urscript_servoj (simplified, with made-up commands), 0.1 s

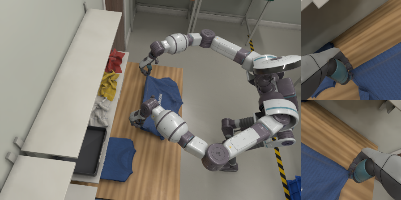R joints 122 39 -80 78 73 -80 38, 906 -212 878, -28 -1 -96, 96 3 -28, 0, tips 20 54 152, 29 71 156, 6 62 152. L joints 128 43 -90 81 78 -76 42, 892 247 879, -28 -1 -96, -96 -3 28, 0, tips 22 -52 152, 29 -71 155, 6 -66 153. Torso joints 292. Base. Camera 816 991 2194, 2 -59 -81, -99 -13 7
right: servoj([2.1221, 0.6735, -1.4012, 1.3613, 1.2696, -1.3905, 0.6582])
right: rq_move(255)
right: set_thumb([0.020, 0.054, 0.152])
right: set_index([0.029, 0.071, 0.156])
right: set_middle([0.006, 0.062, 0.152])
left: servoj([2.2274, 0.7465, -1.5707, 1.4108, 1.3535, -1.3234, 0.7245])
left: rq_move(255)
left: set_thumb([0.022, -0.052, 0.152])
left: set_index([0.029, -0.071, 0.155])
left: set_middle([0.006, -0.066, 0.153])
set_torso([0.292])
set_base([0.000, 0.000, 0.0000])

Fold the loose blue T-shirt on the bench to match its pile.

right: servoj([2.1173, 0.6260, -1.4167, 1.2639, 1.2771, -1.3716, 0.6116])
right: set_thumb([0.024, 0.076, 0.143])
right: set_index([0.029, 0.051, 0.147])
right: set_middle([0.006, 0.060, 0.151])
left: servoj([2.2081, 0.6968, -1.5720, 1.3135, 1.3636, -1.3130, 0.6766])
left: set_thumb([0.024, -0.071, 0.144])
left: set_index([0.029, -0.053, 0.148])
left: set_middle([0.006, -0.061, 0.151])
set_torso([0.291])
set_base([0.000, 0.000, 0.0001])
